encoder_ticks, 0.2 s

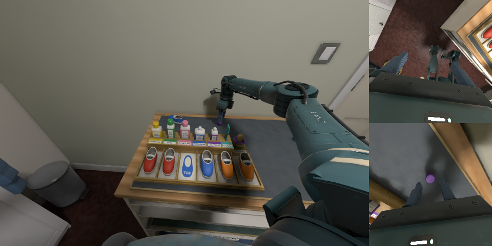R joints 96 49 -108 47 -77 81 -34, 565 -491 63, 1 0 -100, 51 -86 1, 43. L joints 119 61 -88 123 117 -105 66, 330 237 252, 0 0 -100, 0 -100 0, 110. Torso joints 328. Base. Camera 109 -38 462, 73 -34 -59, -43 -90 0
3136,2609,814,2582,1167,2974,1656,43,3401,2747,1050,3449,3384,854,2795,110,328,0,0,2048

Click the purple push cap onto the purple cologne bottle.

3130,2610,814,2583,1166,2968,1657,43,3401,2747,1050,3449,3384,854,2795,110,328,0,0,2048
